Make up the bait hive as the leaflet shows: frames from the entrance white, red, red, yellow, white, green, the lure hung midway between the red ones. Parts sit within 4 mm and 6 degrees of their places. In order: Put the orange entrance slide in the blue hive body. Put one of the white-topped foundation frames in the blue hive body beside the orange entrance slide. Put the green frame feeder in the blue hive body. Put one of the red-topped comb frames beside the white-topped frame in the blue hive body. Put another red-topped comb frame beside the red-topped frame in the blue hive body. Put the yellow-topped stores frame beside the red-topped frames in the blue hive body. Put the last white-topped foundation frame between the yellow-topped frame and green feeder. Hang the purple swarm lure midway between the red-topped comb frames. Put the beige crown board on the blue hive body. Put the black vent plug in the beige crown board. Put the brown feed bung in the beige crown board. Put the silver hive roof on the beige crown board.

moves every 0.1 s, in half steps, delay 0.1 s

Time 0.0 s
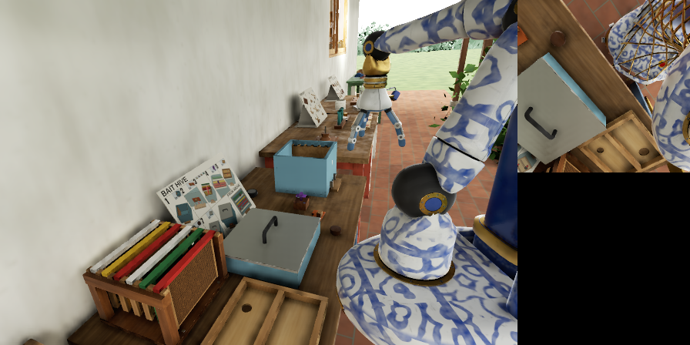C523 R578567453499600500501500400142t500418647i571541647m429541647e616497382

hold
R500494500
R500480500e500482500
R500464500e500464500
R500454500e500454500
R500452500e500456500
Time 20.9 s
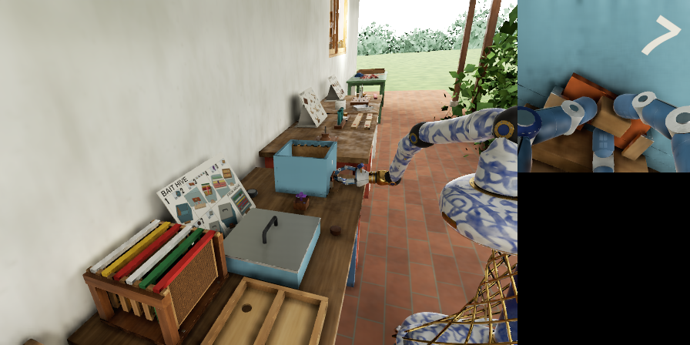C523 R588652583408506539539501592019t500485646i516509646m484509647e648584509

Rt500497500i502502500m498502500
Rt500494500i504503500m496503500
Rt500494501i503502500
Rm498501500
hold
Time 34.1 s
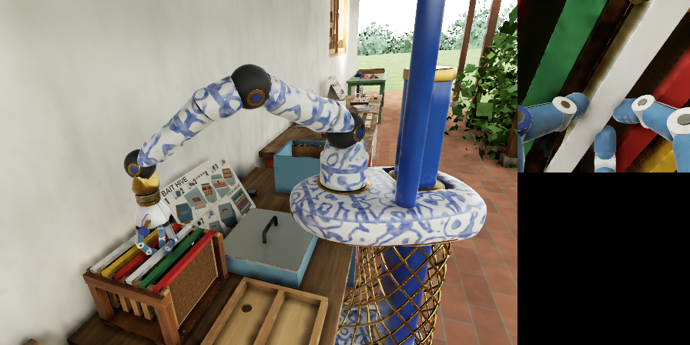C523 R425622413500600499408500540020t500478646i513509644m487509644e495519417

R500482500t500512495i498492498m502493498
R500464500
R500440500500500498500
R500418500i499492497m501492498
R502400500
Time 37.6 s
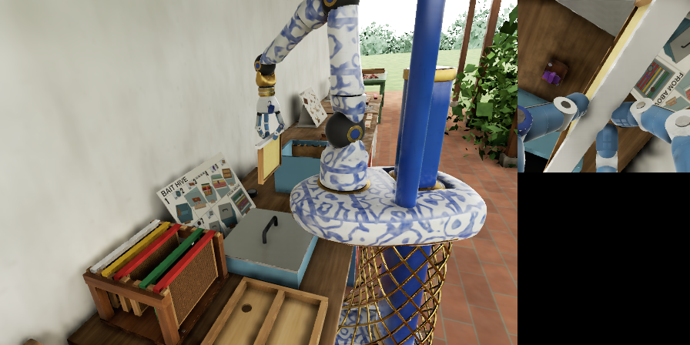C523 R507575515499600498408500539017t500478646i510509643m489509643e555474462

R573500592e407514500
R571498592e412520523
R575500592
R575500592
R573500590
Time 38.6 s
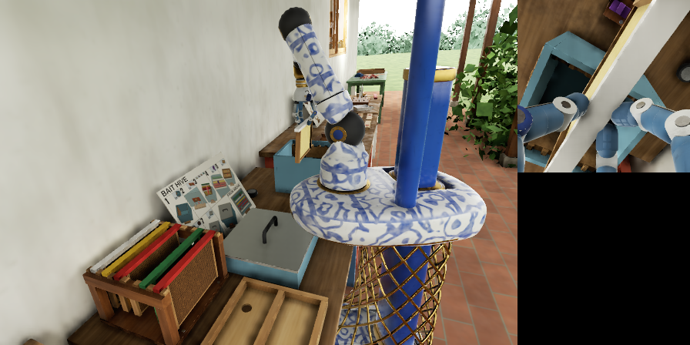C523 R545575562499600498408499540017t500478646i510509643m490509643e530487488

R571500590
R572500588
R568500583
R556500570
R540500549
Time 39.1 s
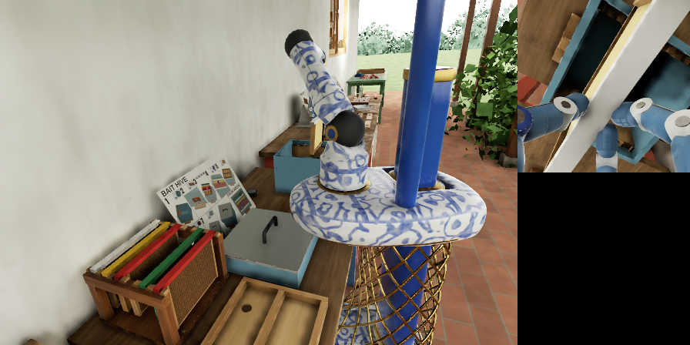C523 R564575586499600498408499540017t500478646i510509643m490509643e537500512

R521500527
hold
Ri497492497
hold
hold
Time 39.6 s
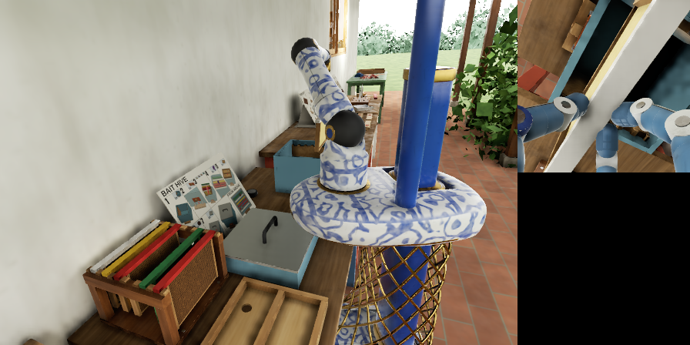C523 R569575592499600499408499540017t500478646i510509643m490509643e541505518

Ri496494497m504495497
hold
R500498502
hold
hold
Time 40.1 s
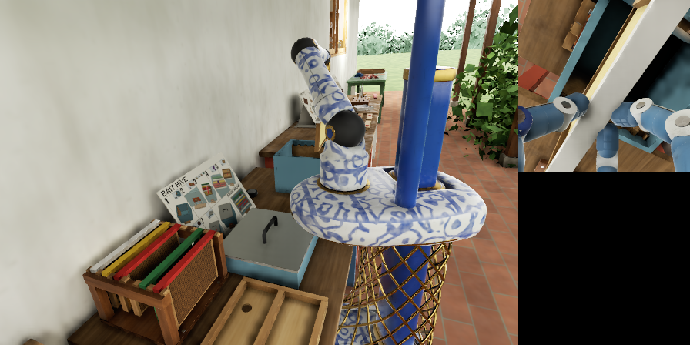C523 R569575593499600500408499540017t500478646i510509643m490510643e541505518

R498498500
hold
R498510500498498498500
R496528501495498491500
R494552501493500489500
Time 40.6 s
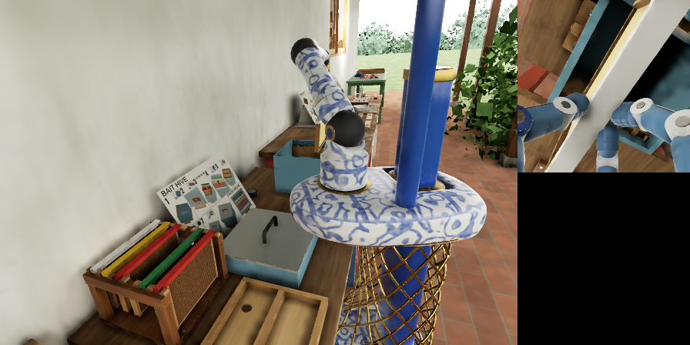C523 R569577593500600499408501539016t500478646i510509643m490510643e541506518

R496570501e480530518
R500586500498500498500e481534520
R500598498
R498606498
R500602500
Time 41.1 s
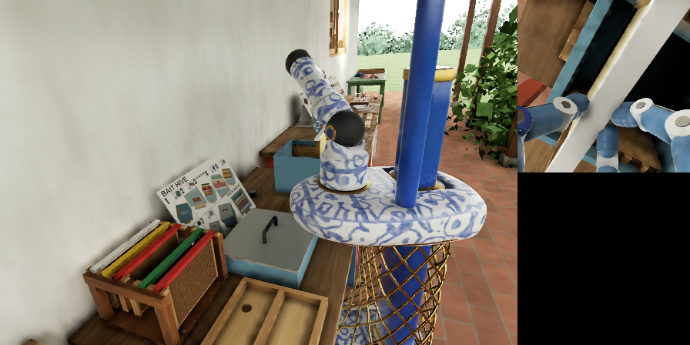C523 R568599593504600495408506539016t500478646i510509643m490510643e537514523

R500586500
R500560498
R500544498
R500536500e495522509
R500526500t500510496i498495498m502495499
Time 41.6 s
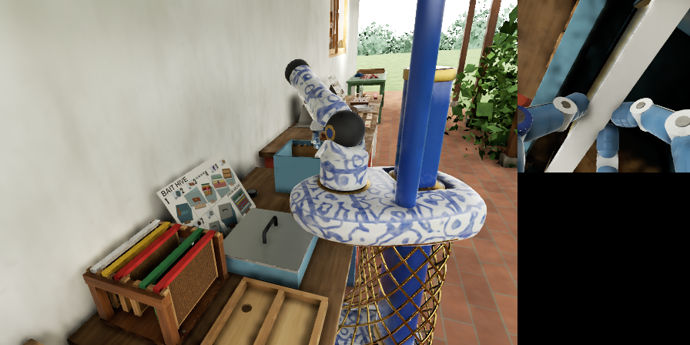C523 R568617593504600496408506539016t500478646i510509643m490510643e536522527

Rt500505498i503498500m496498501
Rt500499500i510502503m490502503
Rt500497500i511503503m489503503
Rt500497500i512503503m489503503
R500500500t500498500
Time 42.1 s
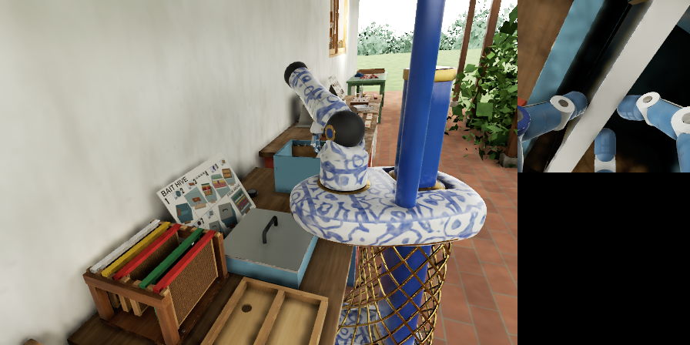C523 R568620593504600496408506539029t500476647i518512646m481512646e535524528

R500500500499500496500i503501501m498500501
R500498500495500489500i499500500
R498496502492500483500
R498498500491500479500t500501500
R498498502489500474500
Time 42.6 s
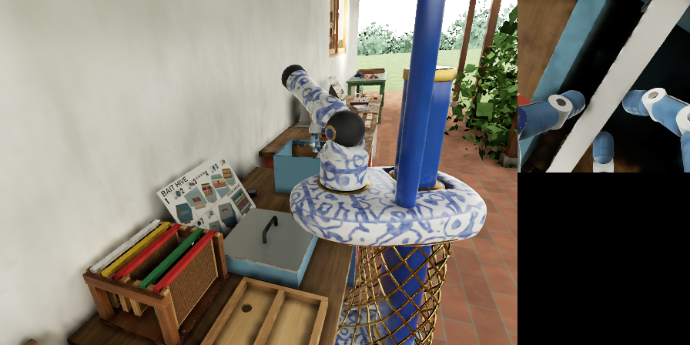C523 R569619593513599492409515539035t500474647i522513647m478512647e533526528

R498498500487498472500
R498498500487498472500
R498498500489500474500
R500498502491500475500
R500500500491500477500
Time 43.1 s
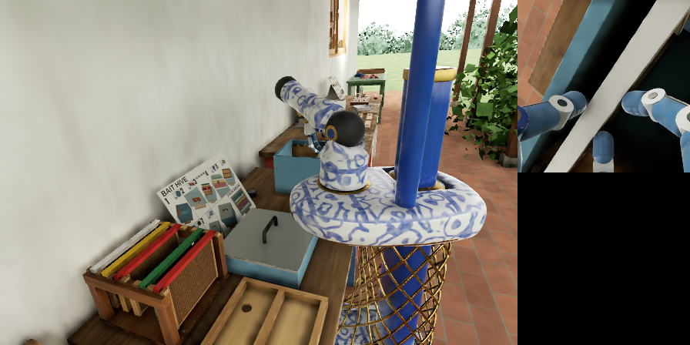C523 R569618593536591482416540535034t500475647i522513647m478512647e526536529

R500502500491500479500
R500502500492500481500
R500502500492500483500
R500504498492500483500
R502504498494500485500
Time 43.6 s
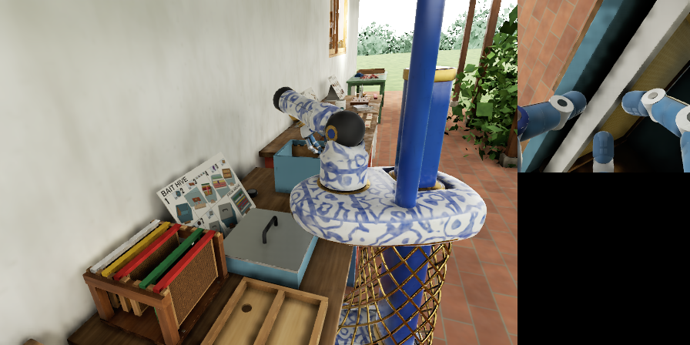C523 R570619592552582475425558531034t500475647i521513647m478512647e524545531

R500504498494500485500
R500502500495500489500
hold
hold
hold
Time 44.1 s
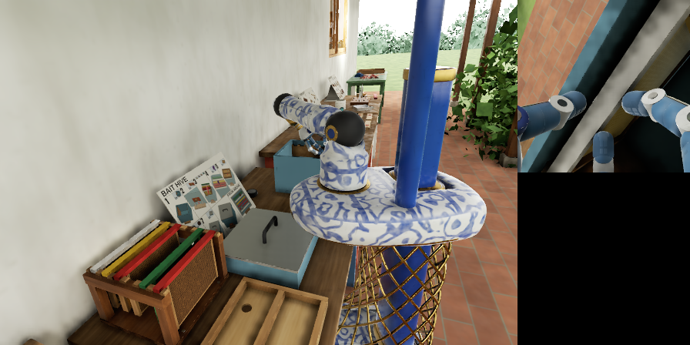C523 R570619592560575473430566529034t500475647i521513647m478512647e524551531

hold
hold
hold
R494486503
R487472506
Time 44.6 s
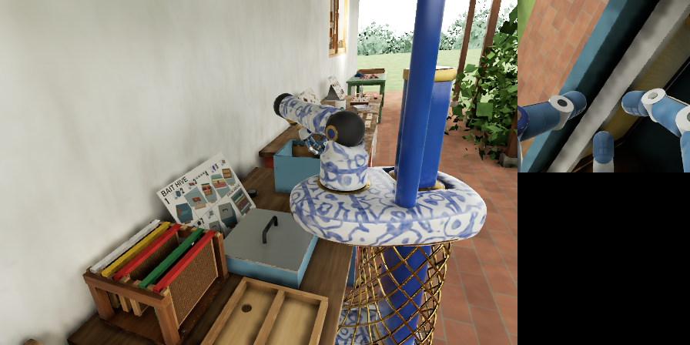C523 R570619592559576473430565529034t500475647i521513647m478512647e524551531

R481452508
R479442505t500497500i502501500m498501500
R471450490i503501500m498502500
R463472471502500502500t500497500e455468474
R448488449501500506500e433460453
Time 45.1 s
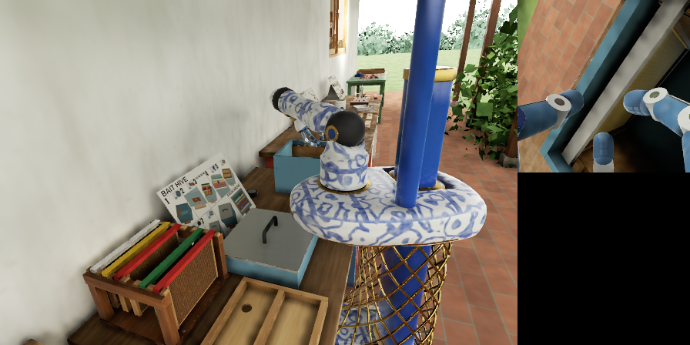C523 R564607592559576473430565529038t500473647i523514647m477513647e523546530

R436494431503500508500e421452438
R427498420503500508500e424446428
R424498418503502508500e433450423
R424498418503502508500
R424498418503502508500
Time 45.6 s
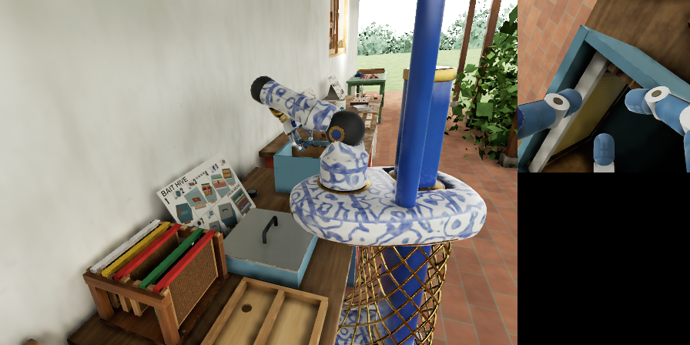C523 R546607573553581476425558531040t500472647i524514647m476514647e504533513

R424498416503500508500
R424498416503500508500
R426500418503502510500
R424500416503502510500e476466420
R428498414503500508500e478470419
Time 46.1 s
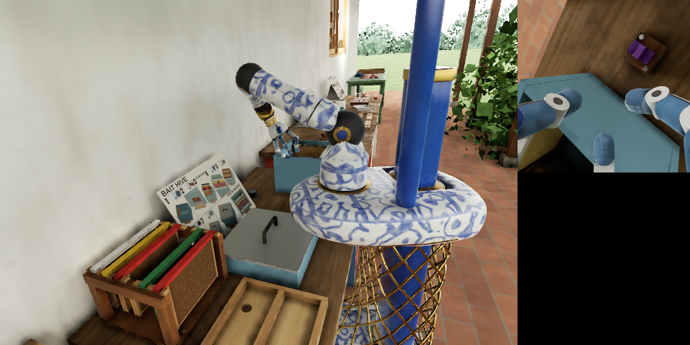C523 R526607550546586479420551533040t500472647i524514647m476514647e494521492

R430498415503500508500e486468420
R432500413503502510500e494468421
R433500409503502510500e500470419
R435498409503500508500e504470420
R435498407503500508500e508472420
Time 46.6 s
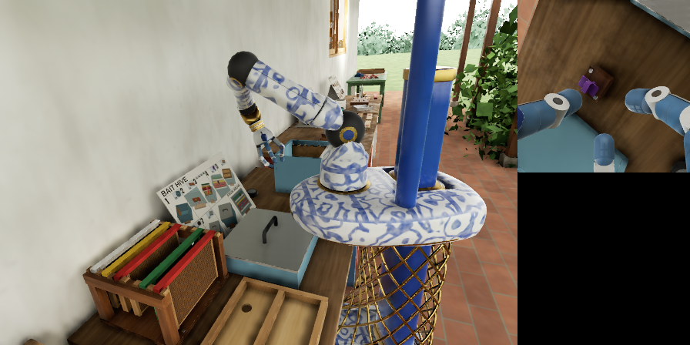C523 R508607527539590483417543535040t500472647i524514647m476514647e490512469

R437500407503502510500e514474423
R437500409503502510500e517476428
R439498410503500510500e521478432
R439498408501500510500e523482432
R437500407503500510500
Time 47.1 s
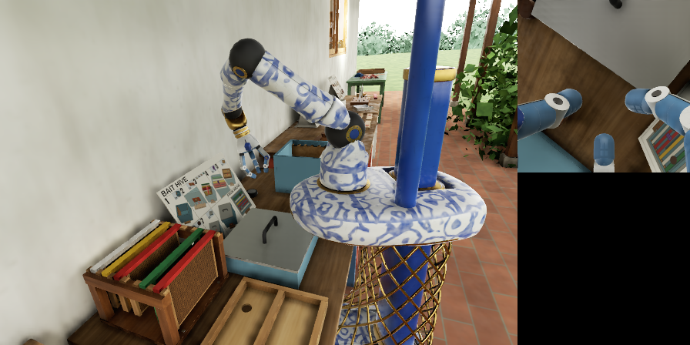C523 R492607502531594486413534537040t500472647i524514647m476514647e494505448

R437500409503500508500
R439500410503500508500
R439500408503500510500
R439500406503500510500e525498445
R441498406503502510500e523502446
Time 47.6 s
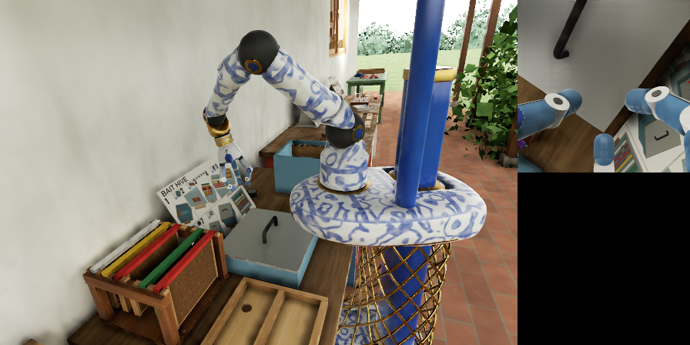C523 R475607477523597489411526538040t500472647i524514647m476514647e501502431

R441500406503500510500e523504448
R442500404503500510500e522506452
R442500404503500510500e520510454
R444500404503500510500e520512456
R446500404503500510500e517514458
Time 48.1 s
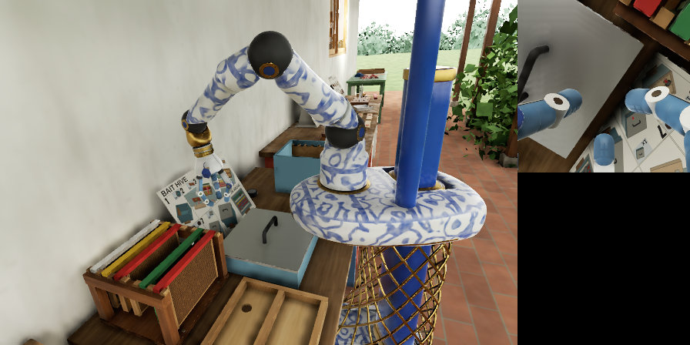C523 R460607451515599493409517539040t500472647i524514647m476514647e507504417

R446498404503500510500e515518460
R446500402503500510500e513522461
R446500402503500510500e511524463
R446500404503500510500e506528465
R448500405503500510500e504532468
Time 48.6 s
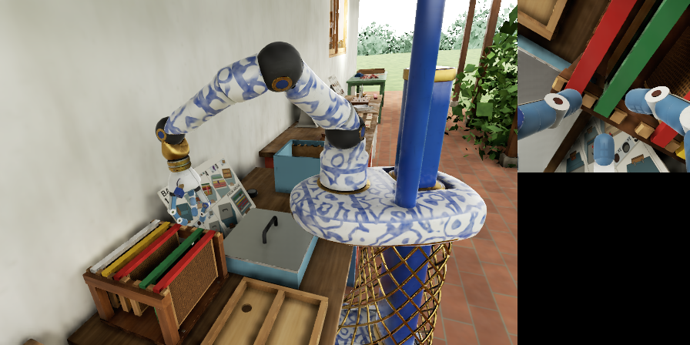C523 R445606425507600496408508539040t500472647i524514647m476514647e511510406

R452502413503500510500e501530474
R459508426501500508500e497532477
R472522452499500506500
R483532476499500504500
R493522493
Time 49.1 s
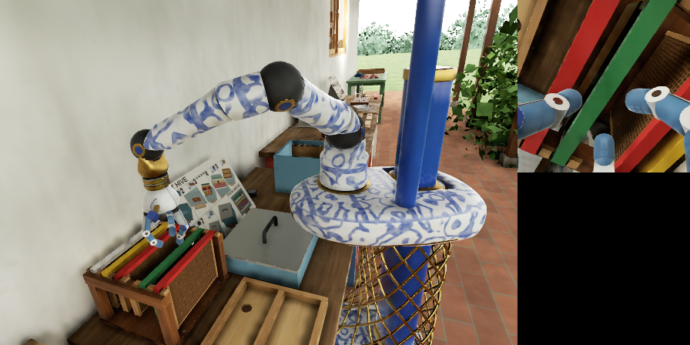C523 R435610406501600499408502539040t500472647i524514647m476514647e510519399

hold
hold
hold
R498516512
R497530520
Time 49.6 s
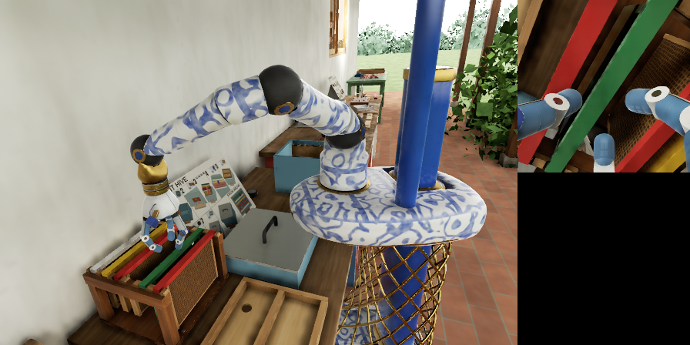C523 R435612406500600498408501539040t500472647i524514647m476514647e510520398

R498534518
R501532510
R501530504
R500526502
R500516502
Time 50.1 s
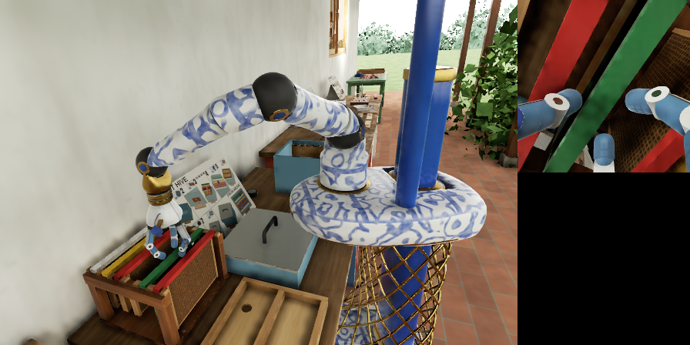C523 R434621409501600498408501540040t500472647i524514647m476514647e507523399

hold
hold
Rt500503500i497499500m503498500
R500500500t500508500i493496500m508495500
Rt500512500i490494500m511493500
Rt500507500i494497500m505497499
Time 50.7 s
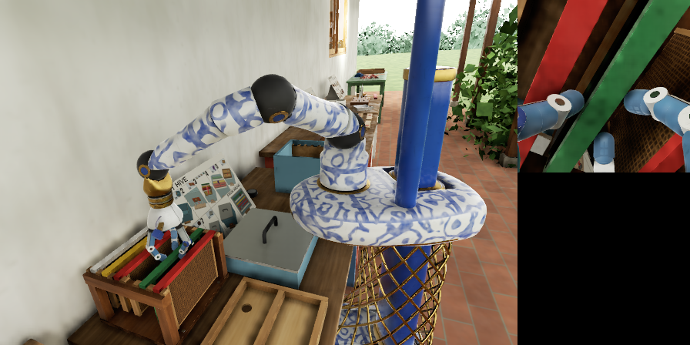C523 R434622409500600498408501540034t500475647i522513647m479513647e506524399

Rt500502498i497498498m503498497
Rt500506495i494495495m507494494
Rt500509494i491493493m510492493
Rt500510495i493494495m508493495
Rt500512496i494494497m507493497
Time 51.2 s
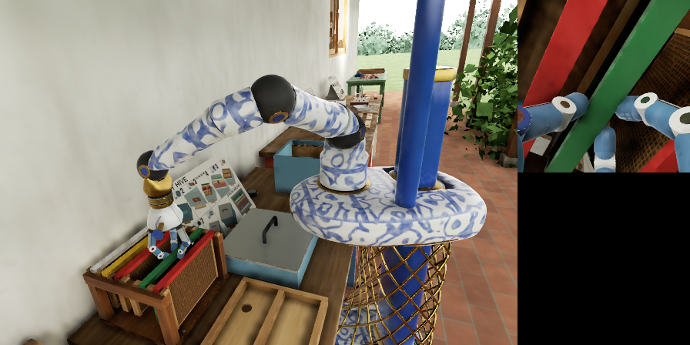C523 R434622409501600498408501540022t500478646i515510644m486510644e506524399

Ri496494498m505493498
Rt500512495i496493498
R500496500t500512495m504492497
R500484500
R500466500
